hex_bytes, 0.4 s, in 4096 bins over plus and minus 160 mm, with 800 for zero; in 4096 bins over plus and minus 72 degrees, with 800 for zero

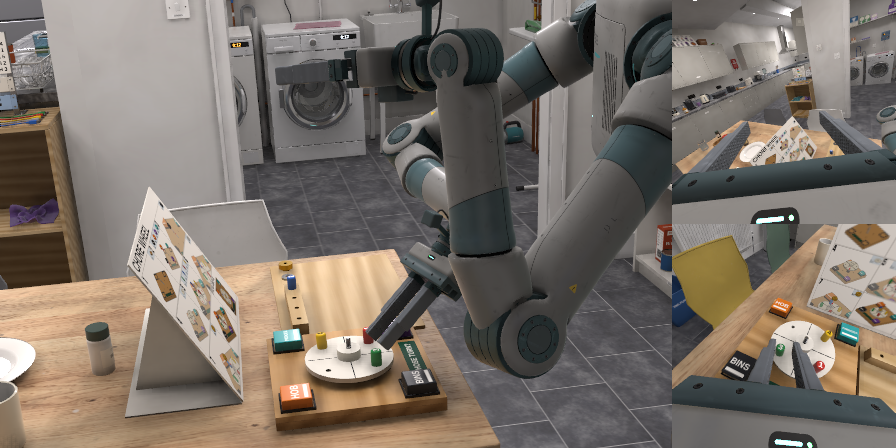R 34 646 1261, -69 64 -34, -44 1 90, 30. L -31 199 1198, -67 14 73, 74 11 66, 128. Base. Camera 738, -2 33 94, 100 6 0

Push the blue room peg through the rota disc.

816C997737D480F81CC39801802807800800800000800800800
